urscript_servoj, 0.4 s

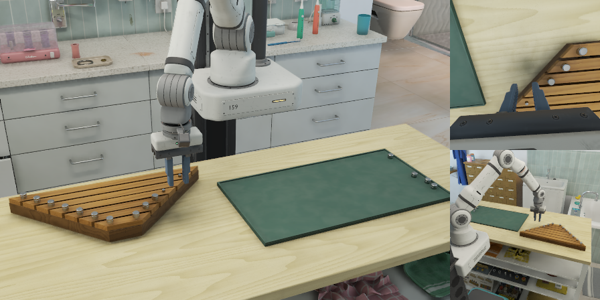R joints 35 43 98 0 40 -34, 521 -324 95, -1 0 -100, -1 -100 0, 26. Torso joints 590. Base. Camera 1626 -635 746, -83 32 -45, 36 93 1
servoj([0.6112, 0.7441, 1.7049, -0.0087, 0.6960, -0.5974])
rq_move(194)
set_torso([0.590])
set_base([0.000, 0.000, 0.0000])

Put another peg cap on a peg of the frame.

servoj([0.4319, 0.6434, 1.8610, -0.0049, 0.6434, -0.4206])
